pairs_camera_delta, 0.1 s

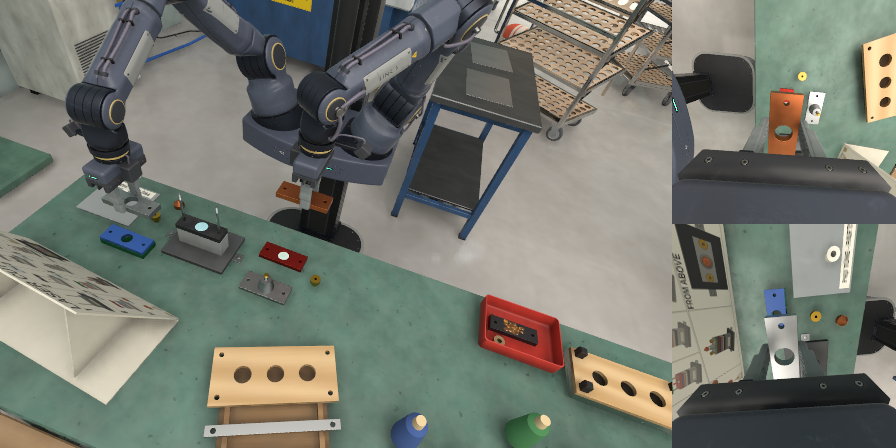R -448 -52 817, -16 67 73, 31 -66 68, 40. L -55 -59 794, -15 67 73, -30 67 -68, 42. Base. Camera 1576, 16 -67 -73

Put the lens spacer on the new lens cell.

R: position x=+45 y=-23 z=-20 rotation rx=+0.2 ry=+0.1 rz=+0.0 grip=-40 | L: position x=+0 y=-1 z=-1 rotation rx=+0.0 ry=-0.1 rz=+0.1 grip=-10 | base forward=+0 left=+0 turn_left=+0.0
